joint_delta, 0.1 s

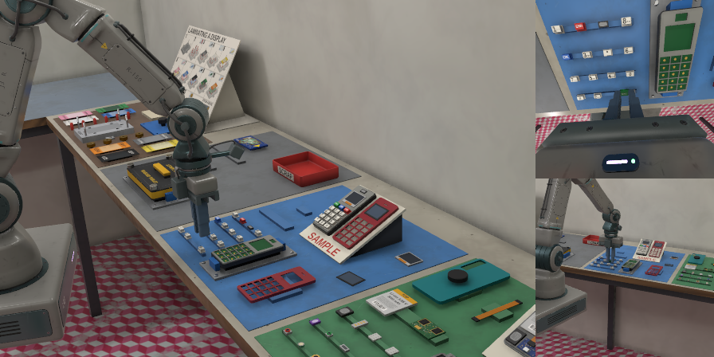R joints -17 16 -22 125 9 40 -29, 450 -21 49, 1 0 -100, 29 -96 0, 13. Torso joints 411. Base. Camera 404 -1283 631, 13 92 -36, 98 -17 -7

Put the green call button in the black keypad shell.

R543540501429515535455498 B500500500
